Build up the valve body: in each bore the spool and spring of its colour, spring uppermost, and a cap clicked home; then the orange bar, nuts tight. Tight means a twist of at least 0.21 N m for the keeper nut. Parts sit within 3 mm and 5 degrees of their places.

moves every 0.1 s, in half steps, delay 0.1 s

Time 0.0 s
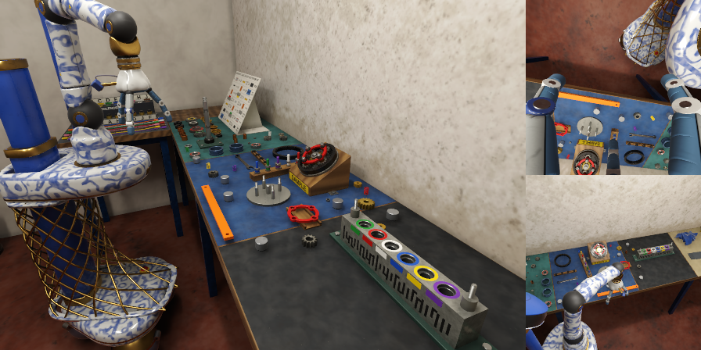C524 R407555473501600500496500600142t500418647i571541647m429541647e343476520

hold
R500494500
R500480500e500482500
R500464500e500464500
R500452500e500454500
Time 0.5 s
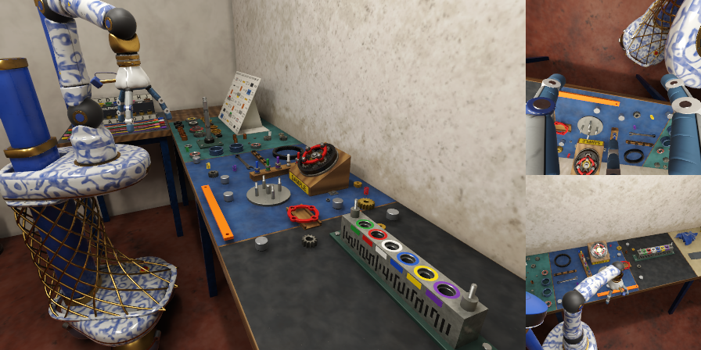C524 R407551473501600500496500600142t500418647i571541647m429541647e343473520

R500448500e498456499
R500450500e498458499
R500458500e500458500
R500466500e502458501
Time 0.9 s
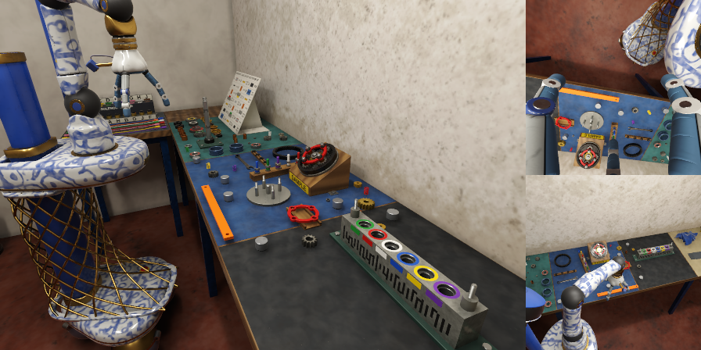C524 R407541473501600500496500600142t500418647i571541647m429541647e343464519

R500480500e504464501
hold
hold
R500498500
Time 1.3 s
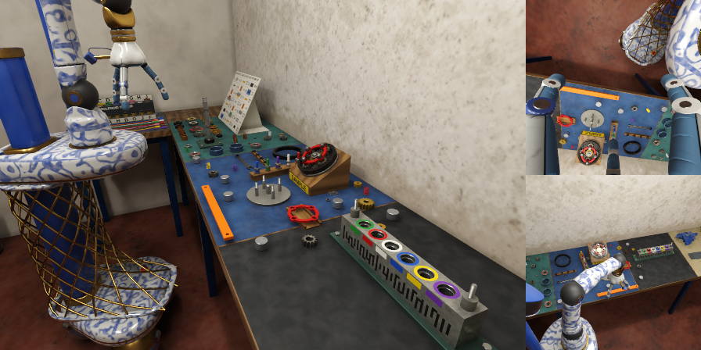C524 R407538473501600500496500600142t500418647i571541647m429541647e343459520

hold
hold
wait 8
R503502503
R516510511500506500500t500506500i495497500m505497500
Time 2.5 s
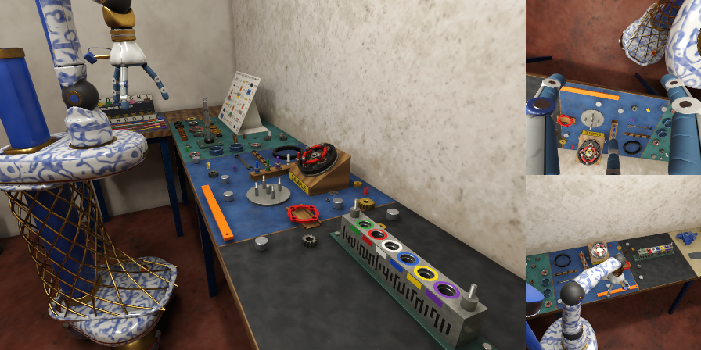C524 R408538473501600500496500600142t500418647i571541647m429541647e343459520

R533520522500512500500t500512500i490494500m510494500
R558536537500518500500i490494500m510494500
R578548550500524500500t500509499i491495499m509495499
R590556558500528500500t500506500i491495500m509495500
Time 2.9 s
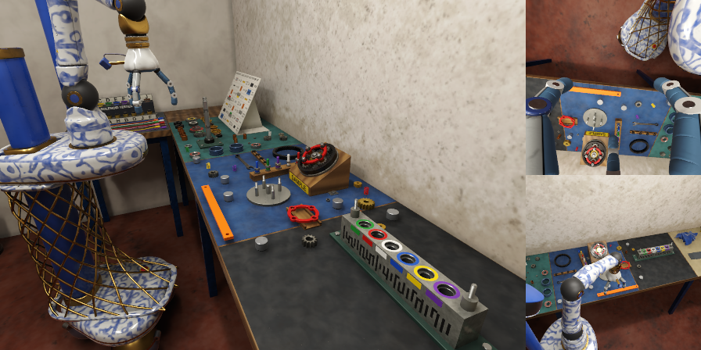C524 R416544479500600500506500600124t500430647i561535647m439535647e349460521

R591558560500530500500t500506500i490495500m510495500
R593558561501532498500t500506500i490494500m510494500
R593558561501532498500t500507500i490494500m510494500
R595560561499532498500t500507500i490494500m510494500
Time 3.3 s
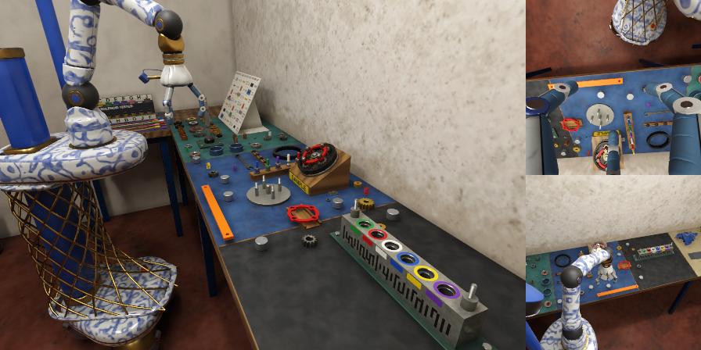C524 R436555491500600500528500596102t500437647i550529647m450529647e367463525

R595560561499530498500t500508500i490494500m510494500
R595560561501530498500t500508500i490494500m510494500e585552538
R596558559501532498500t500509500i490494500m510494500e585560538
R595558561501530498500t500509500i489494500m511494500e580566534
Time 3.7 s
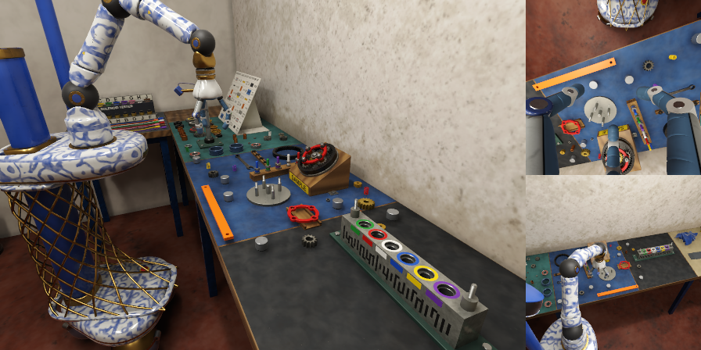C524 R458569505499600500551501586075t500448647i537521647m463521647e390476534

R595558561501530498500t500509500i489494500m511494500
R594558559501530498500t500512500i489494500m511494500
R590558558501530498500t500512500i489494500m511494500
R579550551501526496500t500512500i493496500m507496500
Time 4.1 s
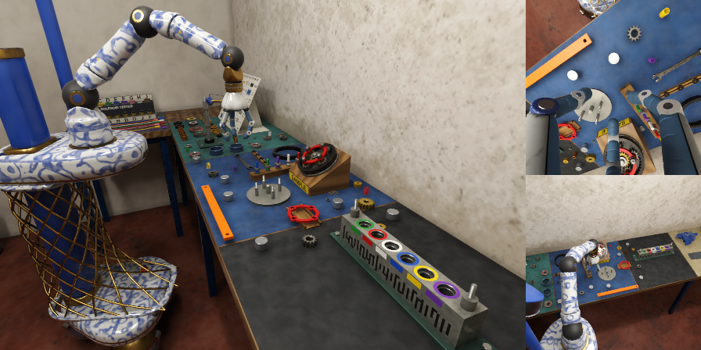C524 R477581518498600500568501573048t500461647i524514647m476514647e405492540

R568540541501522496500t500512500i495497500m505497500
R548528530501516498500t500512500i496498500m504498500
R532518519501510498500t500502499i497498499m503498499
R516508509t500503498i492495497m508495497
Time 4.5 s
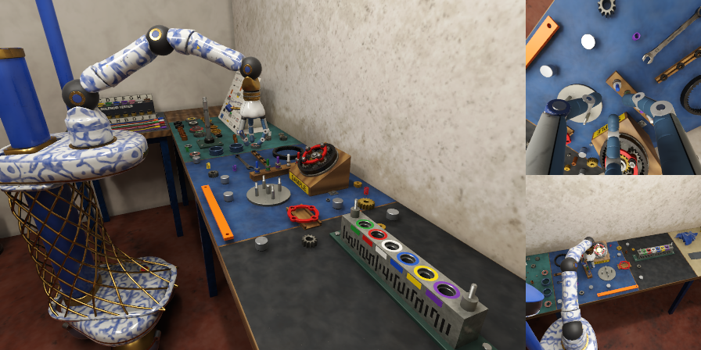C524 R488588525499600500576501565030t500474647i519511647m481511647e412504541

Rt500504500i499499500m501499500
Rt500503500i498499499m502499499
Rt500505499i496498498m504498498
Rt500502501i502501501m498501501
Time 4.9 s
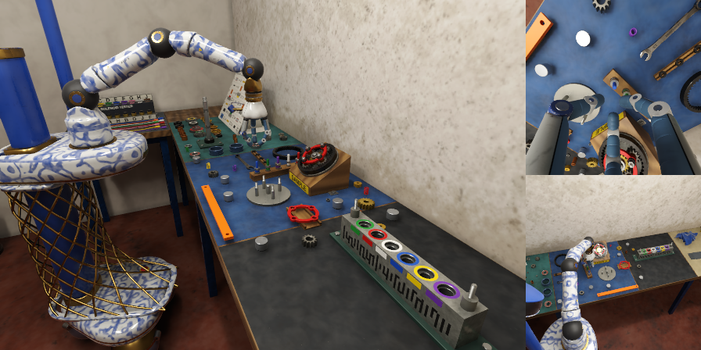C524 R489588525500600500577500564021t500478645i514508645m486508645e412504541

Rt500501500i500500501m500500501
Rt500503499i497498499m503498499
Rt500501501i503501501m497501501
Rt500500501
hold
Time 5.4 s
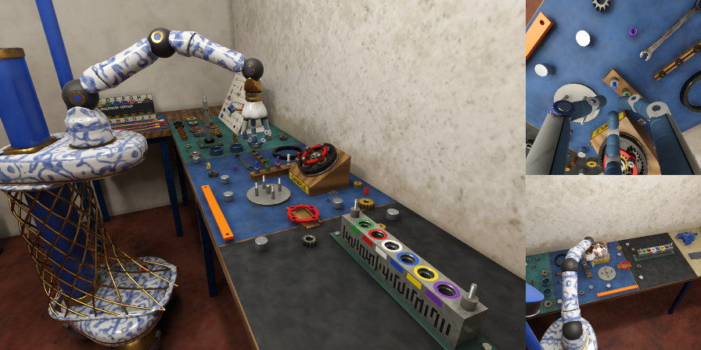C524 R489588525500600500577500564022t500479647i516509646m484509646e412504541

hold
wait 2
R499500504
R498500506
hold
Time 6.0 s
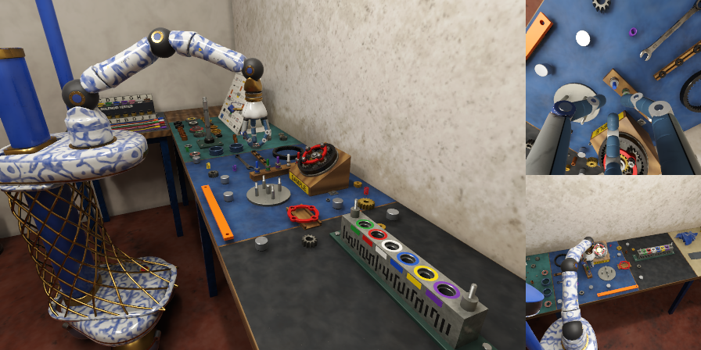C524 R489588525500600500577500564026t500479647i518510647m482510647e412504541

R499500502
hold
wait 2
R500518500
R500540500
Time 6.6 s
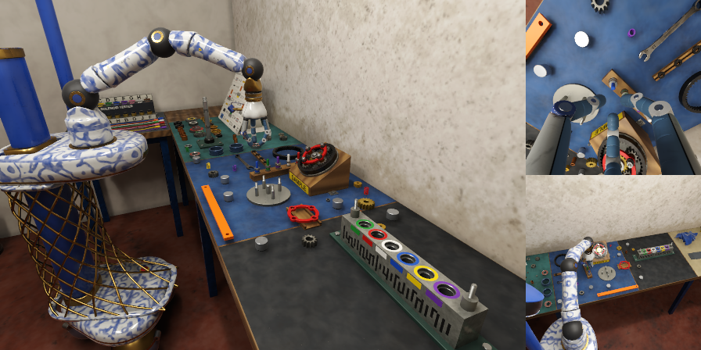C524 R489588526500600500577500564026t500479647i518510647m482510647e413505541

R502556499
R502560499
R501560498e512532508
R498556499t500503500i497499500m503499500
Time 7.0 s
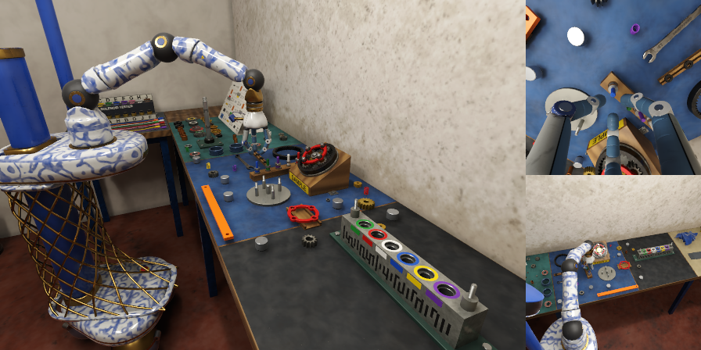C524 R489600526500600500577500564026t500479647i518510647m482510647e415511541

R500544500t500504499i496498498m505498498
R498530499t500502500i498499500m502499500
R499516498t500503499i496498499m504498499
Rt500500501i500500501m499500501
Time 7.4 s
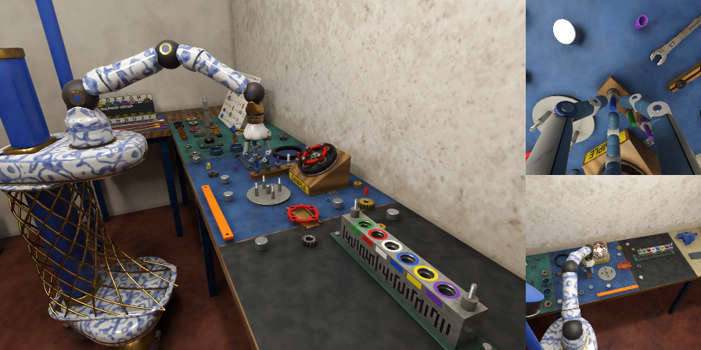C524 R489609526500600500577500564020t500482646i516509646m485509646e417514542

R500500500
Rt500502500i499499500m501499500
Rt500506500i496498500m504498500
hold
Rt500505500i496498500m504498500
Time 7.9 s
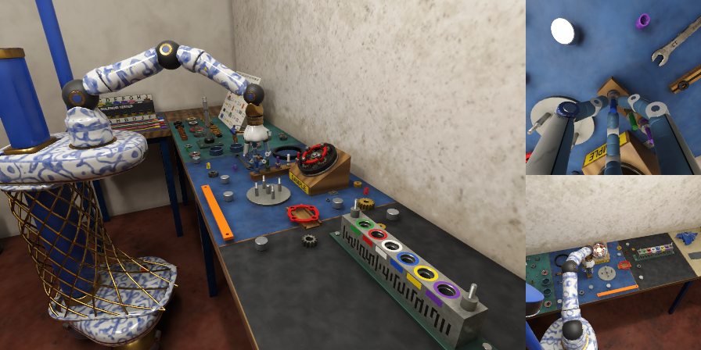C524 R489609526500600500577500564013t500486647i513507647m487507647e417514542

Rt500506500i496498500m504498500
Rt500506500i496498500m504498500
Rt500501499i499500499m501499499
Rt500503497i495497497m505497497
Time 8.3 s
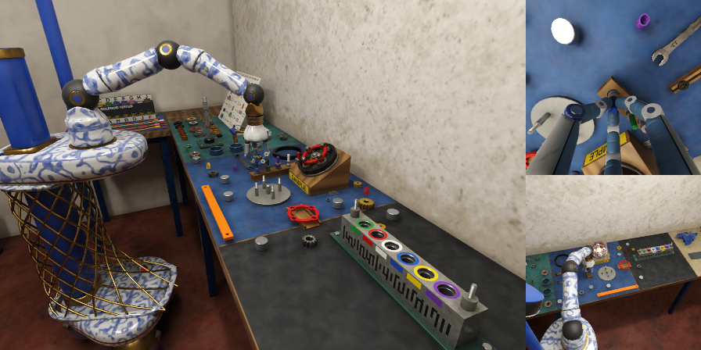C524 R489609526500600500577500564007t500490648i510506647m489507648e417514542

Rt500507495i491494494m510494494
Rm509495495
hold
Rt500506497i492496496
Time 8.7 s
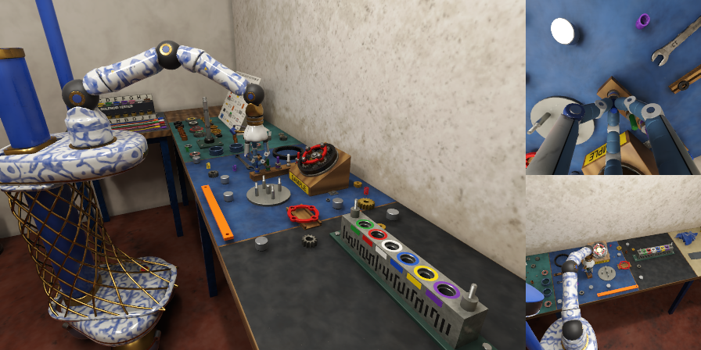C524 R489609526500600500577500564005t500490646i510505646m490506646e417514542

hold
hold
R500476500t500509495i488494493m512493493
R499450498t500510495i487493492m513492492
R492422483
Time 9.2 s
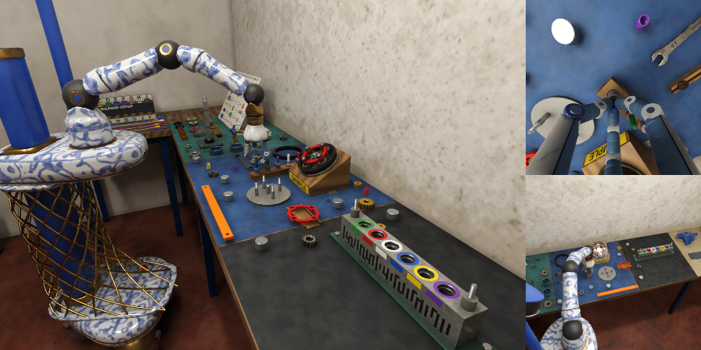C524 R489606526500600500577500564005t500491646i509505646m490506646e416512542

R484406467t500510495
R470404442
R457414422
R451420412
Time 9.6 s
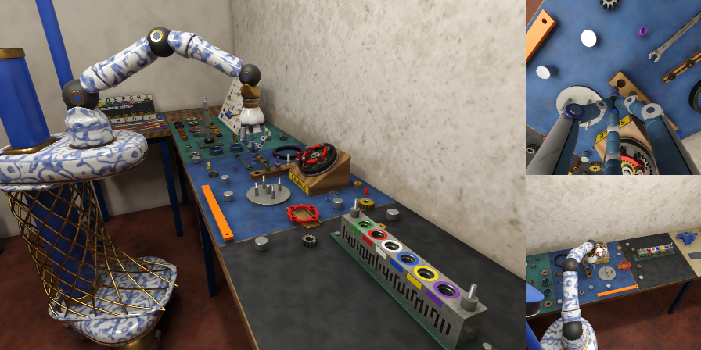C524 R484588517500600500577499564005t500491646i509505646m490506646e409498537

R453424415e468450473
R460432425
R467444439
R477458454
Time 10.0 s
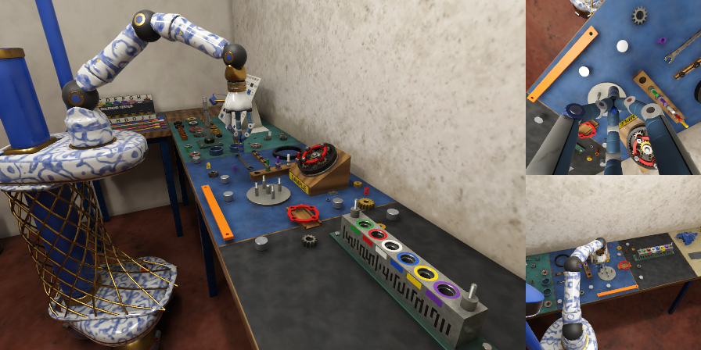C524 R475573500500600501577499564005t500491646i509505646m490506646e403489531

R485472471
R492486485
hold
hold
